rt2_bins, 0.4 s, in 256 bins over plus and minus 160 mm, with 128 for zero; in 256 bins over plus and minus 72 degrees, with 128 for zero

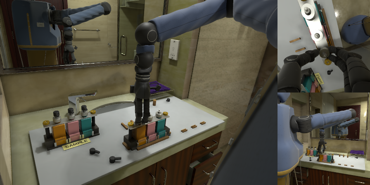R 591 -304 946, 0 2 -100, -81 59 1, 28, tips 0 -26 175, 15 24 177, -15 26 178. Base. Camera 133 241 1348, 61 -70 -37, -74 -67 6

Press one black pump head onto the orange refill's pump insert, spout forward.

0 138 152 159 128 128 122 171 128 119 129 128 137 128 128 134 128 128 128 128
